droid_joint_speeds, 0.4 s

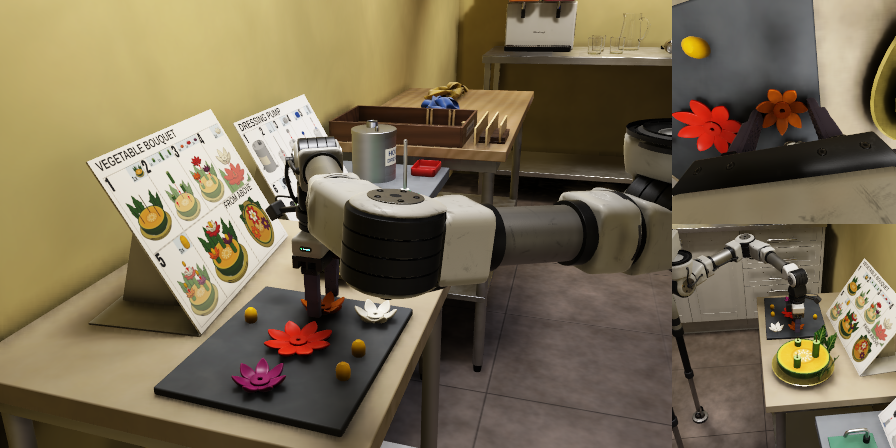R joints -55 96 90 110 84 87 118, 709 -9 33, 0 -2 -100, 11 -99 2, 63. Torso joints 572. Base. Camera 255 797 494, 44 -83 -34, -89 -46 -2

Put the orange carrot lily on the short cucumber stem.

[0.04, 0.09, -0.12, -0.02, -0.12, 0.08, -0.03, 0.52, 0.000, 0.000, 0.000, 0.000]
